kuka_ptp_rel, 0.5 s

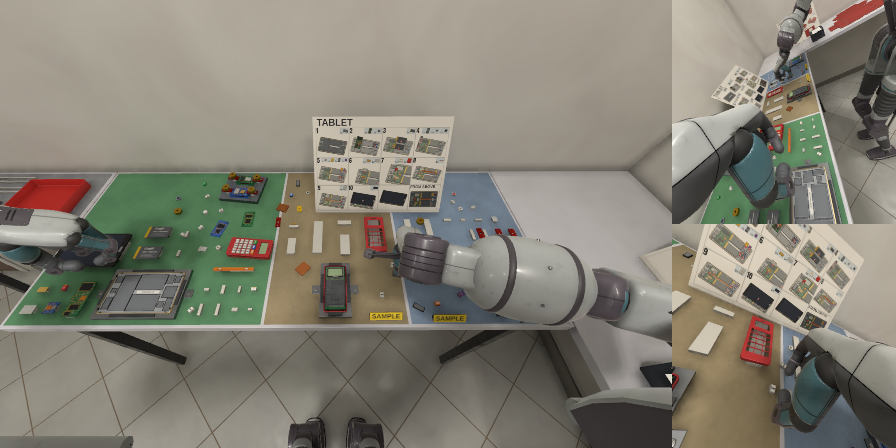R joints 51 55 -76 134 15 -92 94, 472 -177 34, 0 0 -100, 95 -31 0, 14, tips 24 34 133, 26 82 135, 9 54 93. L joints 98 108 -97 123 119 -63 -64, 357 476 225, 0 0 -100, -35 94 0, 8, tips 24 -38 133, 26 -79 135, 9 -54 93. Torso joints 554. Base. Head 0 53. Camera 122 0 666, 61 0 -80, 0 -100 0

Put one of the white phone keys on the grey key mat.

R: PTP_REL {A1 -1.69, A2 -1.64, A3 -0.95, A4 -2.66, A5 -2.63, A6 1.75, A7 0.12}
R: GRIP(5.5)
R: SET_thumb({thumb_x 0.2, thumb_y 2.7, thumb_z 0.7})
R: SET_index({index_x 1.1, index_y -7.1, index_z 0.1})
L: PTP_REL {A1 0.00, A2 0.03, A3 0.01, A4 0.06, A5 -0.02, A6 0.00, A7 0.03}
L: GRIP(8.5)
